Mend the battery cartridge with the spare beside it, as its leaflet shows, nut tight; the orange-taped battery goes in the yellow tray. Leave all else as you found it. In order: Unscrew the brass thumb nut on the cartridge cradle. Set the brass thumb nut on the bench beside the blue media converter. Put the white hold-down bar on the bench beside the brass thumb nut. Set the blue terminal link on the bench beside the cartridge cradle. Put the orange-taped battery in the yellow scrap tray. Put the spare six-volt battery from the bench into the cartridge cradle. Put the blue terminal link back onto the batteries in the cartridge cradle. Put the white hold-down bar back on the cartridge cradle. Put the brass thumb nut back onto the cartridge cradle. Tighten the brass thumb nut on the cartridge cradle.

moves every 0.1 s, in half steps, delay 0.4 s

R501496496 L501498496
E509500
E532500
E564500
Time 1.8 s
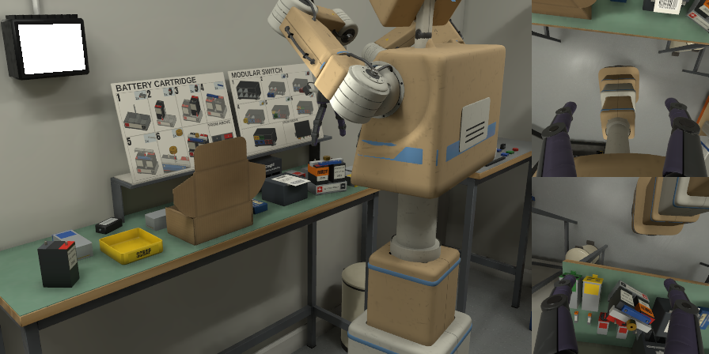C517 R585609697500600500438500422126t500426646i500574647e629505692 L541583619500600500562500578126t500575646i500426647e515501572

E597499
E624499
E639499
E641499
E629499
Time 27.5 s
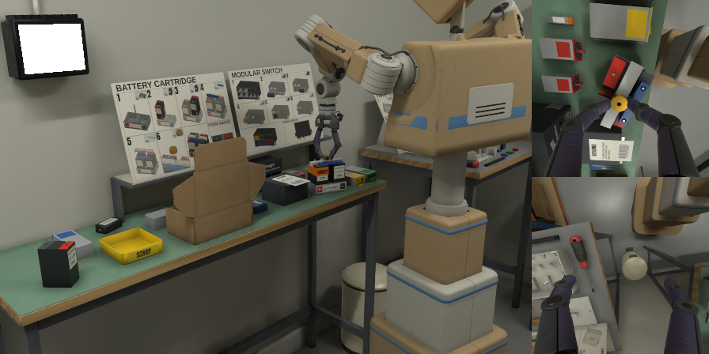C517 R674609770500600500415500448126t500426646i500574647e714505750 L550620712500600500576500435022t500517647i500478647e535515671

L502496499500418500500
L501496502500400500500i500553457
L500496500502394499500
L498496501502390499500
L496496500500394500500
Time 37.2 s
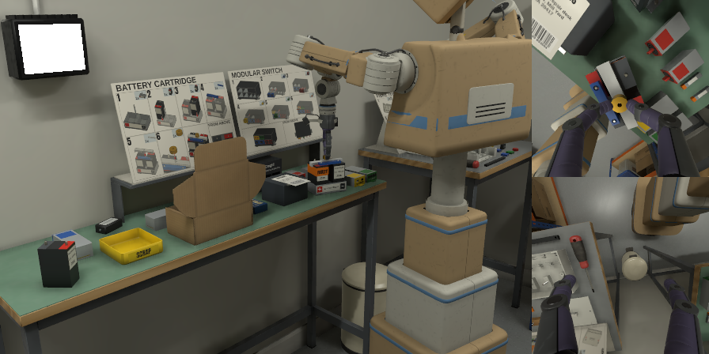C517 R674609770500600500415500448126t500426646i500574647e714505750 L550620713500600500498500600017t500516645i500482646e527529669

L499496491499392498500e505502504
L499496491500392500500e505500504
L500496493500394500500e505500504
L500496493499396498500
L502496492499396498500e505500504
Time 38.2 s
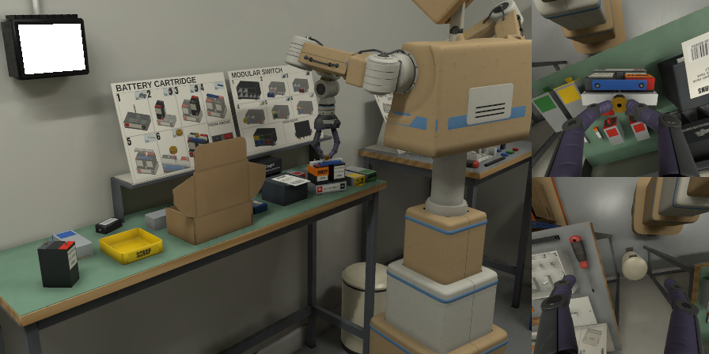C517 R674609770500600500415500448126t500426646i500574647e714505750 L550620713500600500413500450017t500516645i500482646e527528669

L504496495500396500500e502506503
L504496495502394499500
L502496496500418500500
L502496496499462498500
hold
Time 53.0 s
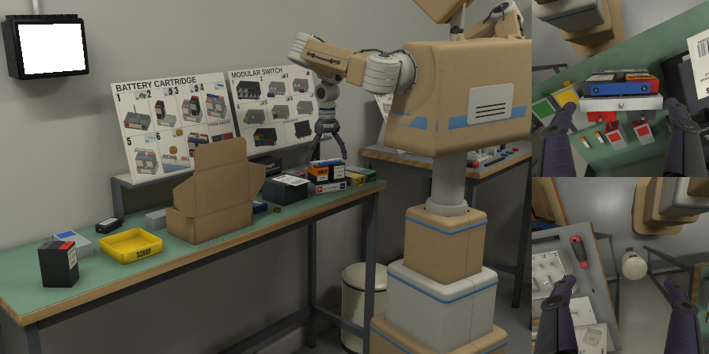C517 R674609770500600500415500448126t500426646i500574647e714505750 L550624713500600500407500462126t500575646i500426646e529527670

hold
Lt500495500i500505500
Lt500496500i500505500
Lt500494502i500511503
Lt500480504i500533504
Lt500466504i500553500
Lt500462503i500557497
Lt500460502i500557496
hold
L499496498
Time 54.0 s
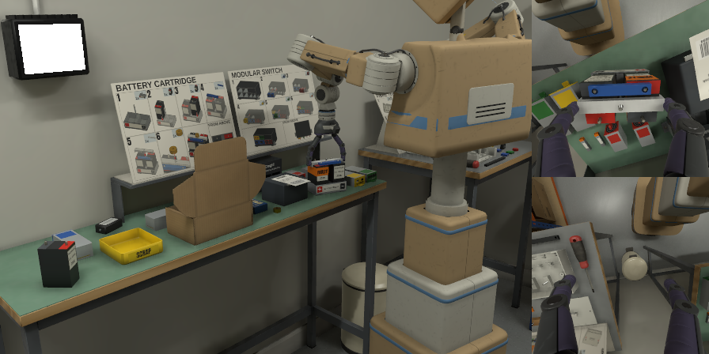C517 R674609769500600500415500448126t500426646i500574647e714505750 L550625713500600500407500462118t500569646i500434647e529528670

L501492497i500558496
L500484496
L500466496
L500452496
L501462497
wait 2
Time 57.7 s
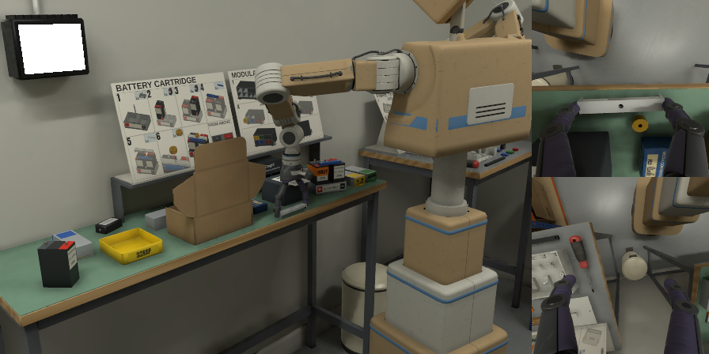C517 R674609769500600500415500448126t500426646i500574647e714506750 L517649657500600500429500430117t500568647i500434647e503545617

Lt500504500i500496500
Lt500506500i500495500
L502494499t500505500i500495500
L502476499t500502500
L501460497
L501470497
hold
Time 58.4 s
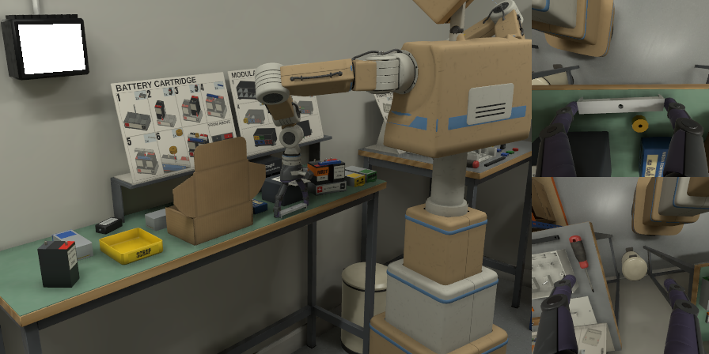C517 R674609769500600500415500448126t500426646i500574647e714506750 L517649657500600500430500429126t500573646i500429647e503545617

L502496499
hold
hold
hold
L504498500
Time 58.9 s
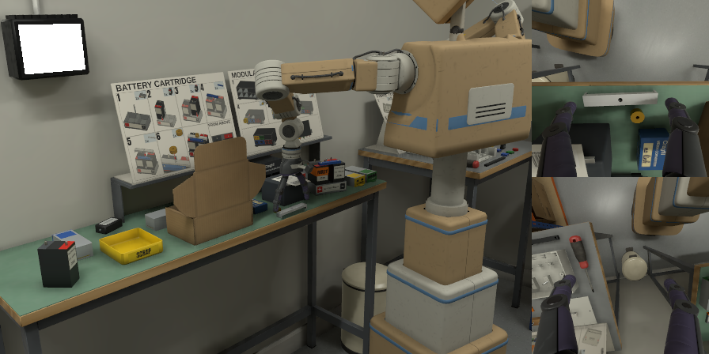C517 R674609769500600500415500448126t500426646i500574647e714506750 L517644657500600500430500429126t500575646i500426647e502543615

hold
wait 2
L502472499t500488500i500512500
L502446499
L502424499t500490499i500511499
L502410499t500493499i500509499e502456487
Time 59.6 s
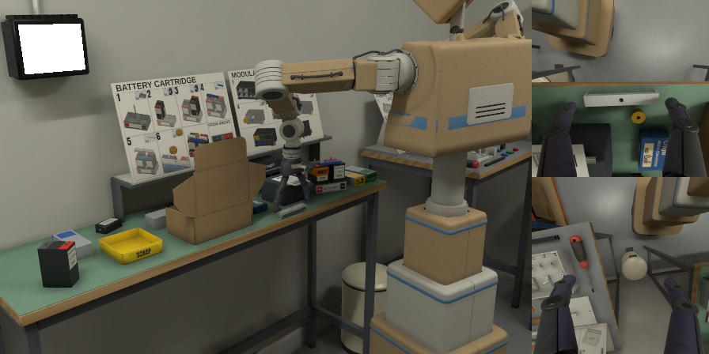C517 R674609769500600500415500448126t500426646i500574647e714506750 L517644657500600500430500429126t500575646i500426647e502543615

L505404504500498500500t500494500i500504500e504452495
L511406510500500500500t500494500i500505500e506448506
L524430528497506499500t500497501i500513501e505452535
L537456550497514499500t500501500i500502500e507450566
L552476569500518500500t500501500i500503500e517454593
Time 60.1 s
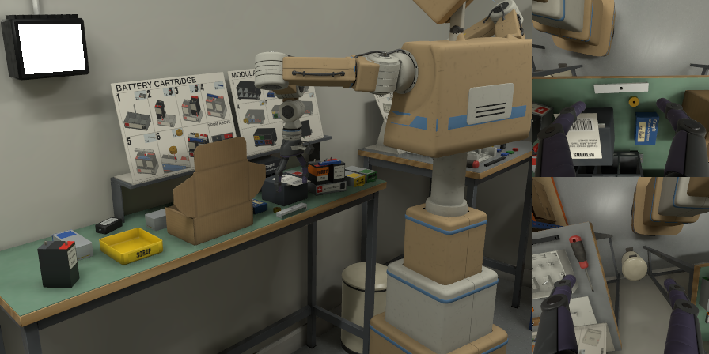C517 R674609769500600500415500448126t500426646i500574647e714505750 L517626657500600501430500429102t500560646i500441646e503536611

L559490577500518500500t500499499i500495499
L562496579500518500500
L561498580502518499500i500497500
L560498578502520499500
L562498579502520499500
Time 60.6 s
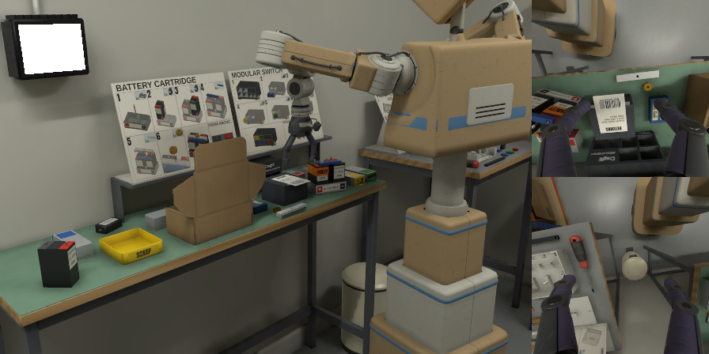C517 R674609769500600500415500448126t500426646i500574647e714506750 L526613670499600500423500436093t500558646i500448647e505523623

L562498579502518499500e553494587
L559498577502518499500
L551500568500518500500
L541506552502514499500
L524516532502508499500
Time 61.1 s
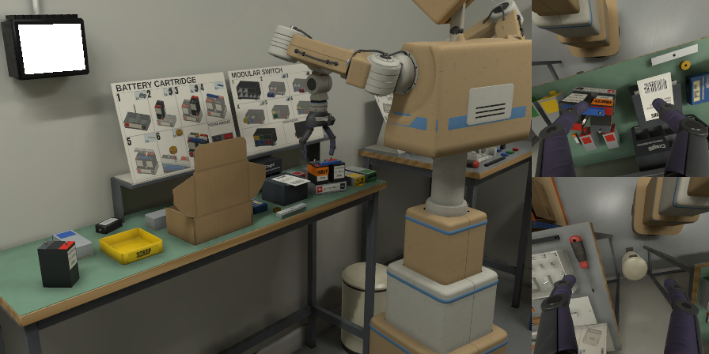C517 R674609769500600500415500448126t500426646i500574647e714506750 L542613693500600500413500451095t500556646i500444647e514521650

L510524513
L501516502
hold
hold
hold
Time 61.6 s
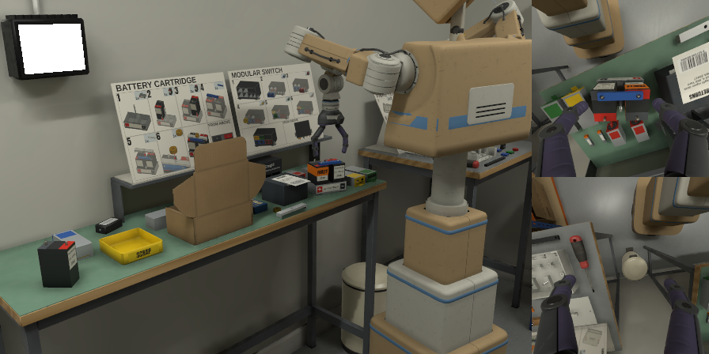C517 R674609770500600500415500448126t500426646i500574647e714505750 L553616708500600499408500462095t500556646i500444647e526522666

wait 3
L500498496
L500500496
L500514496500502500500
L498526497
L498526497
L500522496
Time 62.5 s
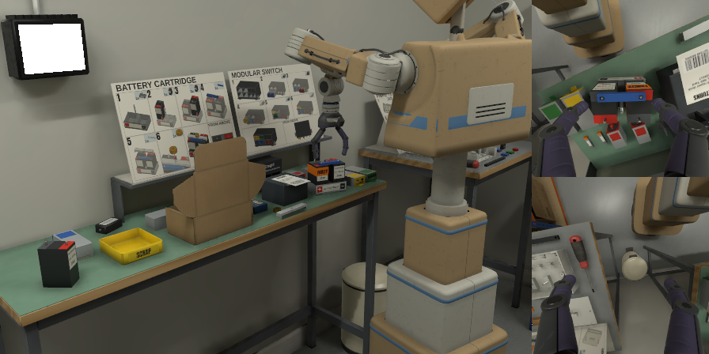C517 R674609770500600500415500448126t500426646i500574647e714505750 L553617708500600500408500461095t500556646i500444647e527523667

hold
L500502496
hold
hold
Lt500496500i500503500
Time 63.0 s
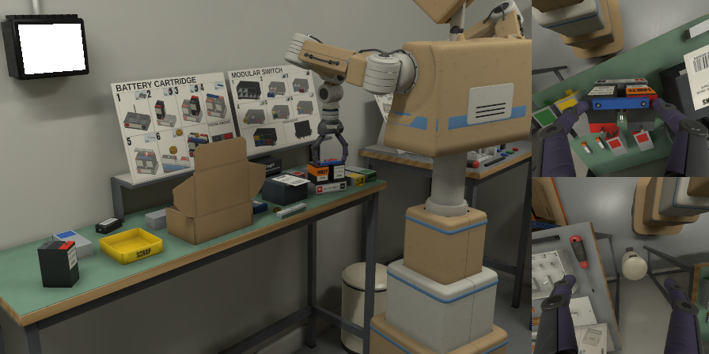C517 R674609770500600500415500448126t500426646i500574647e714505750 L553624708500600500407500462095t500556646i500444647e527527668

Lt500495500i500505500
Lt500495500
Li500505500
Lt500502500i500505500
Lt500499501
Lt500495501i500511501
Lt500491501i500515501
hold
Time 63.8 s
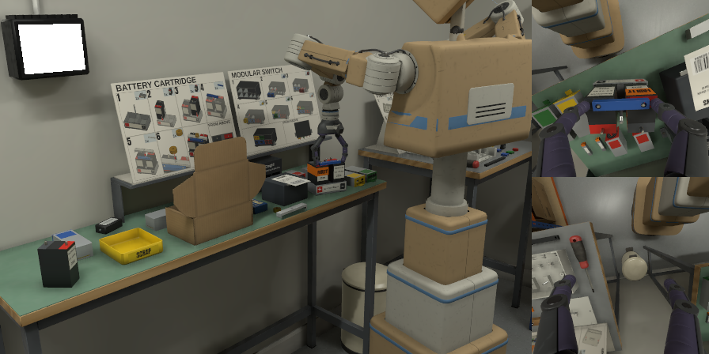C517 R674609769500600500415500448126t500426646i500574647e714505750 L553624708500600500407500462089t500552646i500447646e526528668

Lt500492500i500515500
hold
hold
hold
hold
hold
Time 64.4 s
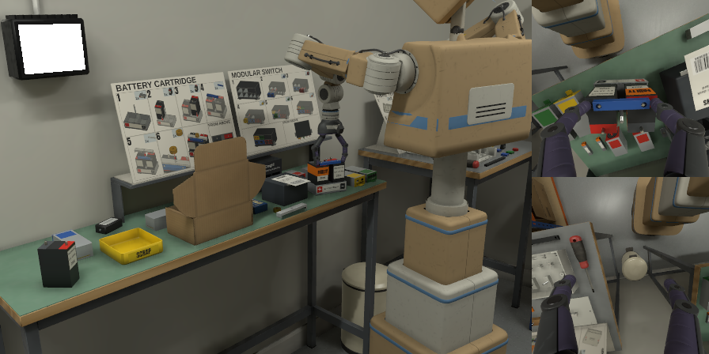C517 R674609769500600500415500448126t500426646i500574647e714505750 L553623708500600500407500462087t500552647i500448647e526527668

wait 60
Lt500491500i500515500
L501498497501498502500i500516500
hold
L498498497500500500500
L498498497
hold
hold
hold
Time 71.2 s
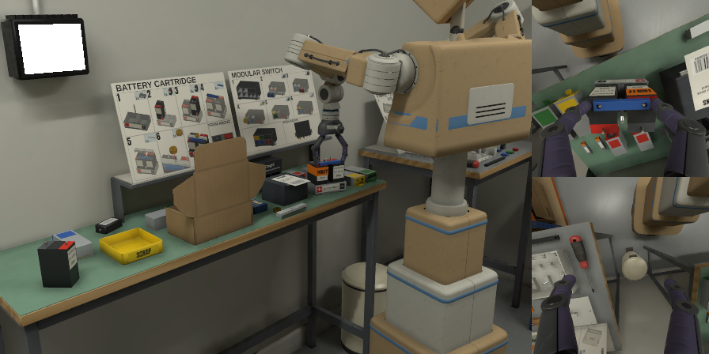C517 R674609769500600500415500448126t500426646i500574647e714505750 L553623708500600500408500462087t500553646i500449647e526527668

L498498497500498500500
hold
L498496497
L495498496501500502500t500492500
L496498498
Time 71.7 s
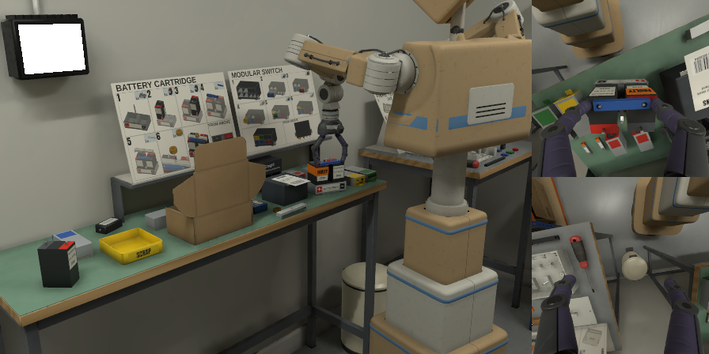C517 R674609769500600500415500448126t500426646i500574647e714505750 L553623708500600500408500462087t500552646i500449647e526527668

hold
hold
L496496498500496500500i500516500
Lt500497500i500510500
Lt500502500i500502500
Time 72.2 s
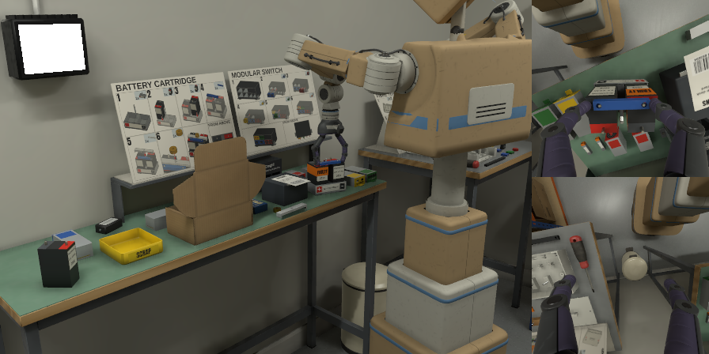C517 R674609769500600500415500448126t500426646i500574647e714505750 L553623707500600500408500462085t500550646i500448647e526527668

Lt500505500i500498500
Lt500505500i500497500
hold
hold
hold
hold
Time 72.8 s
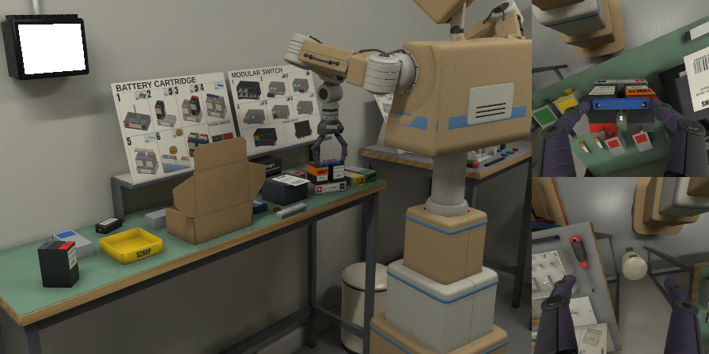C517 R674609770500600500415500448126t500426646i500574647e714505750 L552623708500600500408500460088t500552646i500447647e526527668

hold
hold
L499498494
hold
L498498497
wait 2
Lt500492500i500504500
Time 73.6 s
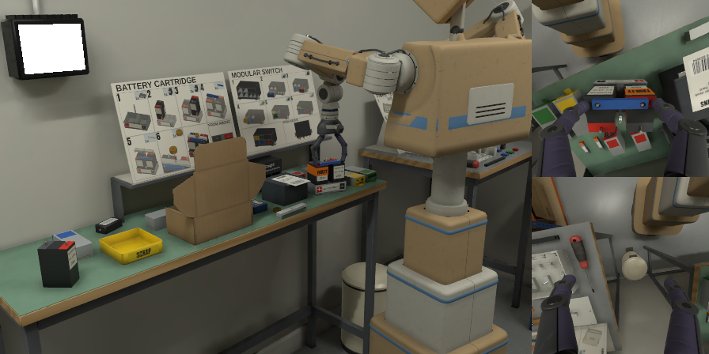C517 R674609770500600500415500448126t500426646i500574647e714505750 L552623707500600500408500460093t500555646i500445647e526527667

L501498497
Lt500494500i500504500
Lt500499500i500504500
Lt500505500i500505500
hold
Li500505500
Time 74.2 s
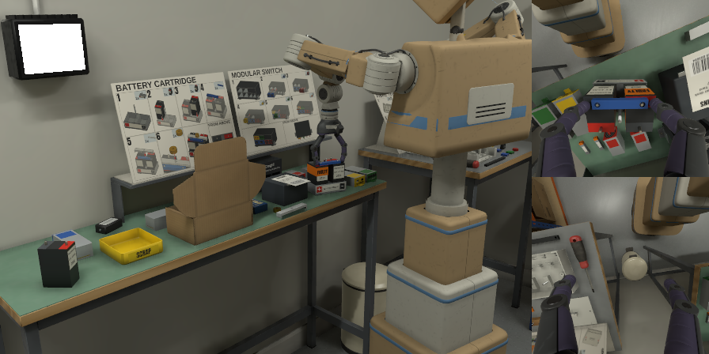C517 R674609770500600500415500448126t500426646i500574647e714505750 L552623707500600500408500460088t500552646i500447647e526527667

Li500505500
Lt500495500
Lt500491500i500510500
Lt500487500i500516499
hold
Lt500490500i500517499
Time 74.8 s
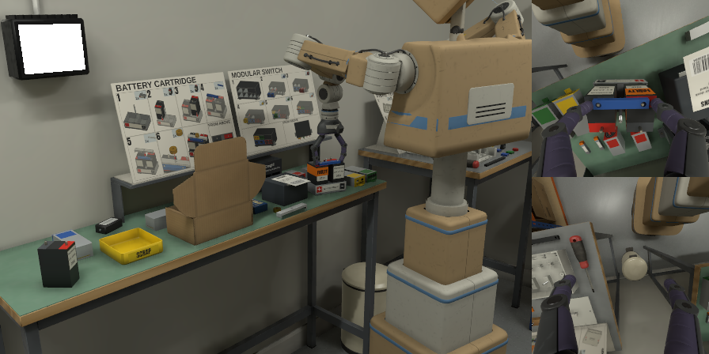C517 R674609770500600500415500448126t500426646i500574647e714505750 L552623707500600500408500460085t500553646i500452647e526527667

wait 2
L500498496i500516499
hold
L500496496
L500492496
L500486496
L499482498
L499474498i500515499
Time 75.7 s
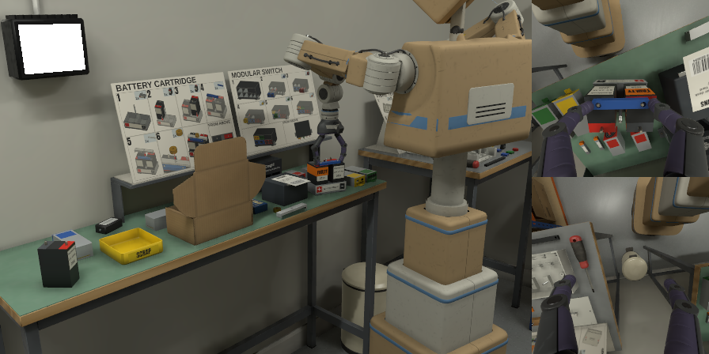C517 R674609770500600500415500448126t500426646i500574647e714505750 L552623707500600500408500460079t500549646i500453647e526527667

L499470498
L500480496
hold
hold
hold
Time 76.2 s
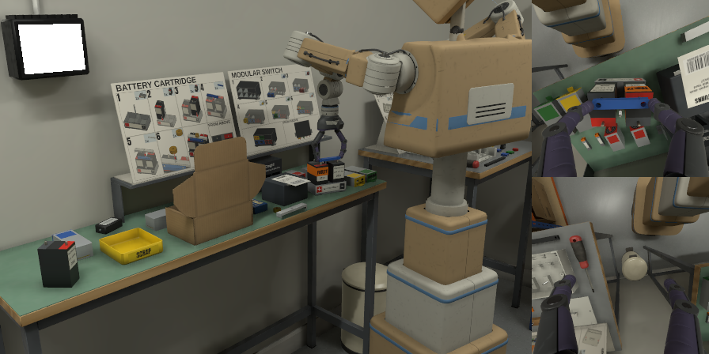C517 R674609770500600500415500448126t500426646i500574647e714505750 L552619707500600500408500460079t500549646i500453647e526525667

L499480491500496500500e502482496
L499464479500492500500
L497470457500482500500
L494486440500472500500
L492502437500466500500
L493518443500468500500
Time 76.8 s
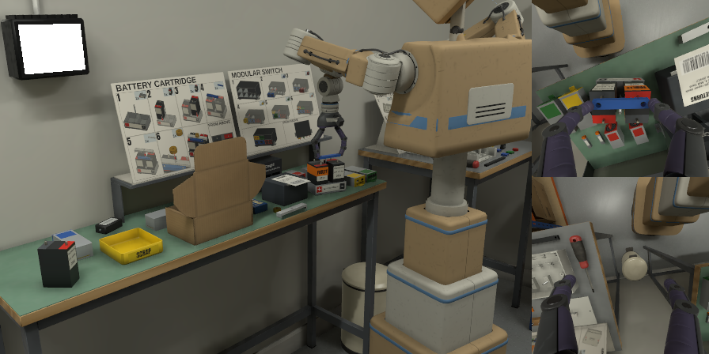C517 R674609770500600500415500448126t500426646i500574647e714506750 L552616707500600500409500459079t500549646i500453647e526522666

L497546457500480500500
L499570475
L500586488
L500592496500500500500
L500592496e509564518
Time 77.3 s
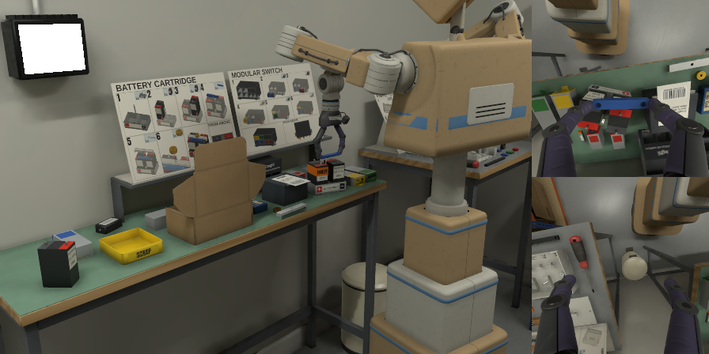C517 R674609769500600500415500448126t500426646i500574647e714505750 L551614694500600501421500438079t500549646i500453647e519521657

Re494500501 L500584496e508556514
L501562497e508544509
L500544496
L501528497
L501518497
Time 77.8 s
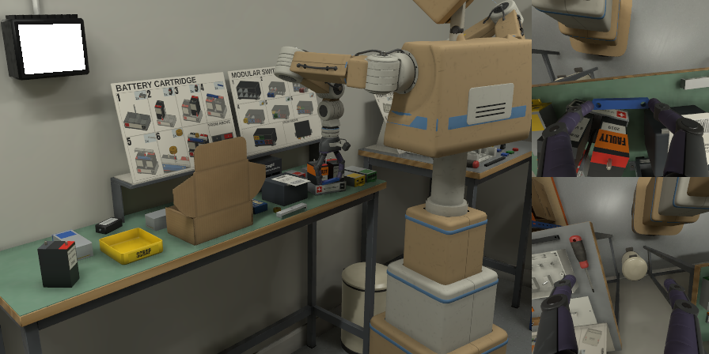C517 R674609770500600500415500448126t500426646i500574647e714505750 L551635691500600500423500436079t500549646i500453647e518538661

hold
hold
hold
L499500498500498500500t500495500i500507500
Lt500501500i500500501
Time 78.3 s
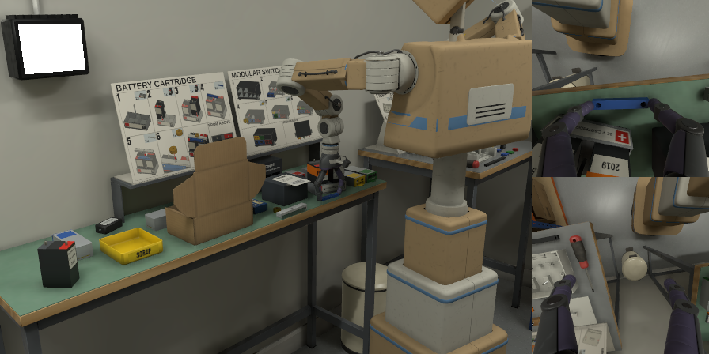C517 R674609769500600500415500448126t500426646i500574647e714505750 L551649691500600500423500436079t500549646i500453647e519546662

Lt500502500i500498500
L501494497t500504500i500496500
L501472497500502500500t500509500i500489500
L501444497i500490500
L501416497t500504500i500493500
L501396497e493424488
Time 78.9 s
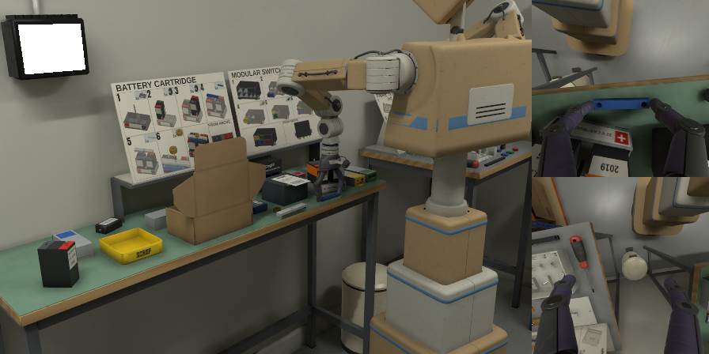C517 R674609769500600500415500448126t500426646i500574647e714505750 L551650691500600500424500435082t500551646i500452647e519546662

L501394497
L501396497
L501414497
L499432498498506501500
L499462498498536501500
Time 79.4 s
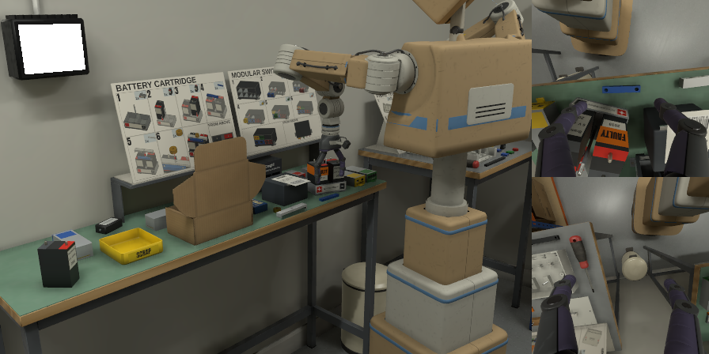C517 R674609769500600500415500448126t500426646i500574647e714505750 L551630691500600501423500436099t500558646i500442647e517535659

L501486497500570500500e503484498
L501496497499586498500e505488501
L501498497500588500500
L501500497500590500500
L501498497500590500500
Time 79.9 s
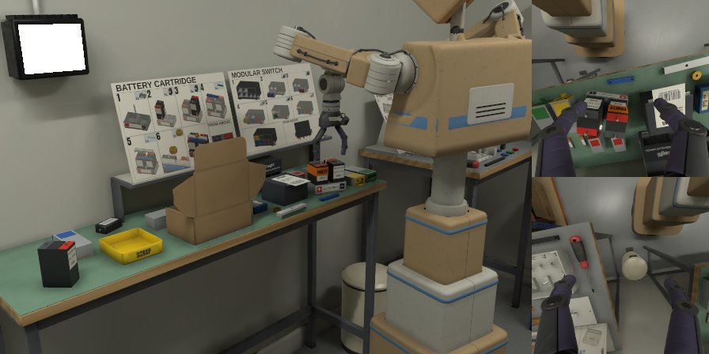C517 R674609769500600500415500448126t500426646i500574647e714505750 L551613691499600500416500445099t500558646i500442647e517521655

L499498498500590500500
L497498499500584500500e507490503
L492498514501564502500
L487496529501544502500
L482498536500536500500
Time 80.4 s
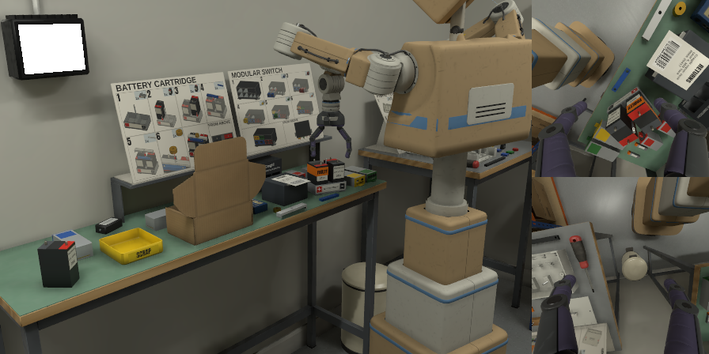C517 R674609769500600500415500448126t500426646i500574647e714505750 L551613691500600500405500532099t500558646i500442647e518519655

L481498542500534500500
L480498540500534500500
L480498540502534499500
L482498539503534501500
L484502535501532502500
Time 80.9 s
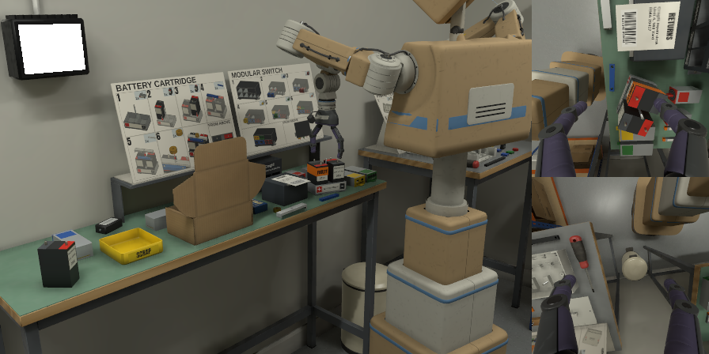C517 R674609770500600500415500448126t500426646i500574647e714505750 L548613697500600500433500574099t500558646i500442647e520517658

L487510524501522502500
L494518513503510501500
L498512504503504501500
L498502497
L500498496500500500500
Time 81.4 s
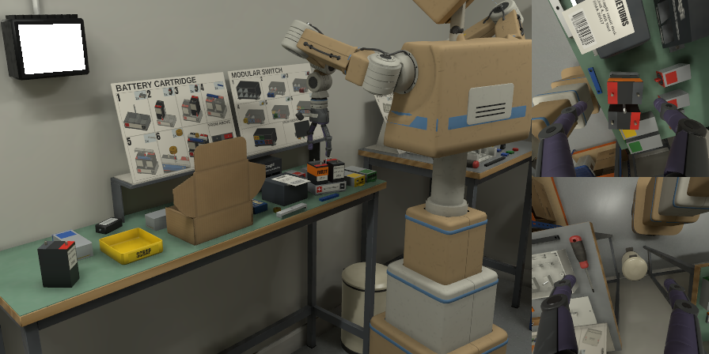C517 R674609769500600500415500448126t500426646i500574647e714505750 L543614709500600499458501591099t500558646i500442647e525518663

hold
hold
hold
hold
L500518496t500494500i500505500
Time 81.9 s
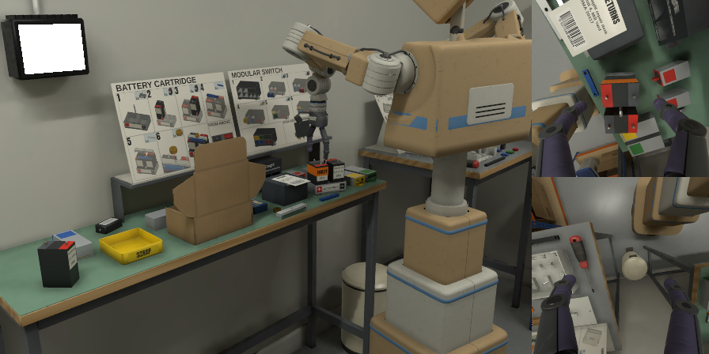C517 R674609769500600500415500448126t500426646i500574647e714505750 L542616710500600500461500592099t500558646i500442647e525520664

L500538496
L499546498i500505500
L499546498i500505500
L498538497i500505500
L500528496t500504500i500505500
L500514496i500505500
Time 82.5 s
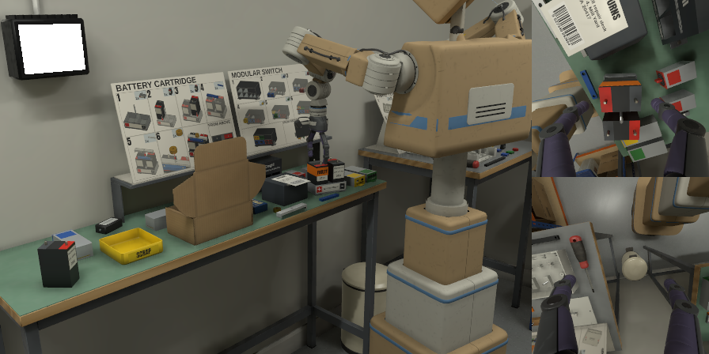C517 R674609769500600500415500448126t500426646i500574647e714505750 L542622710500600500461500592090t500553646i500446647e525523666

Li500505500
Li500505500
Li500505500
Li500505500
Li500505500
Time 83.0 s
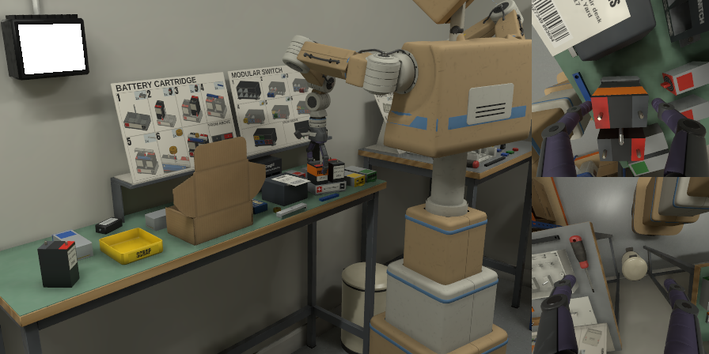C517 R674609769500600500415500448126t500426646i500574647e714505750 L542630710500600500461500592086t500555646i500453647e525529667

Li500505500
Lt500491500i500507500
Lt500476498i500528494
Lt500460493i500549482
Lt500455487i500560468
L500494500
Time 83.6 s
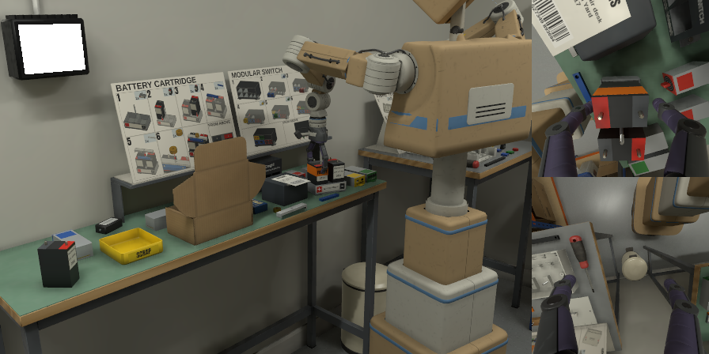C517 R674609769500600500415500448126t500426646i500574647e714505750 L542630710500600500461500592080t500556646i500459647e525529667

L500486500t500453483i500562463
L500476500
L499456498e504466495
L501436497
L501404497
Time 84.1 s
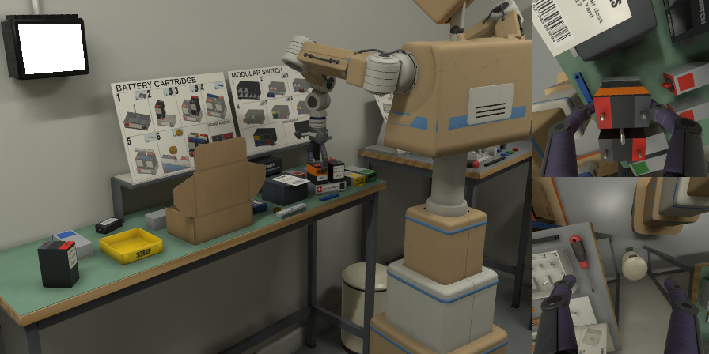C517 R674609770500600500415500448126t500426646i500574647e714505750 L542630710500600500461500592062t500543646i500464646e525529667

L501388497
L501384497
L501384497
L501386497
L501386497
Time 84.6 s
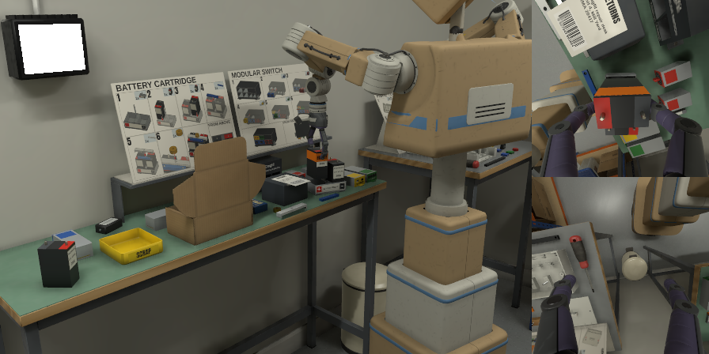C517 R674609769500600500415500448126t500426646i500574647e714505750 L542614710500600500461500592062t500543646i500464646e525520665

L501386497e535440484
L501386497e548432483
L502386496e555436483
L502392496e558444488
L501408497e560452491
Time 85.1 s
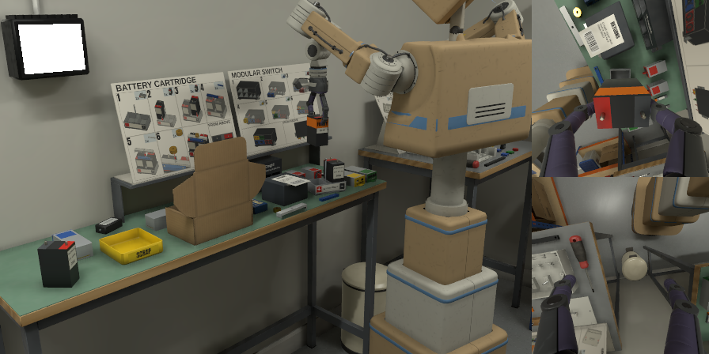C517 R674609769500600500415500448126t500426646i500574647e714505750 L542588710500600500461500592062t500543646i500464646e529503658

L501430497e550468498
L500458496e532484502
Le512496504
L498494497
hold
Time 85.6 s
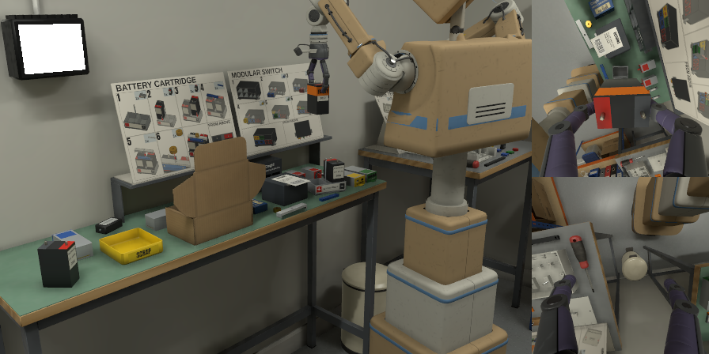C517 R674609769500600500415500448126t500426646i500574647e714505750 L542558710500600500461500592062t500543646i500464646e542487652

hold
hold
B500503501
B500510502
B500517503
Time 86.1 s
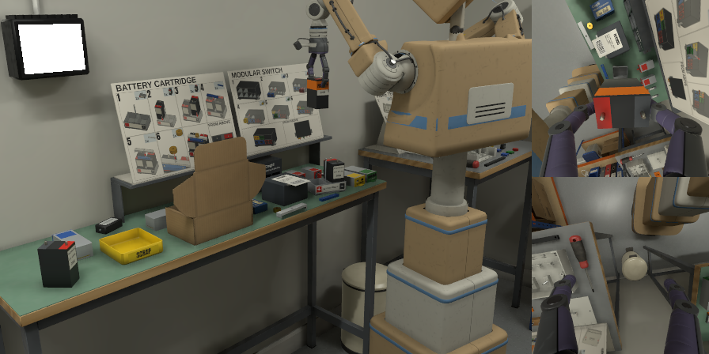C517 R674609770500600500415500448126t500426646i500574647e714505750 L542555710500600500461500592062t500543646i500464646e546484652

B499523505
B499530507
L500496493 B499537508
B499543509
B498548510
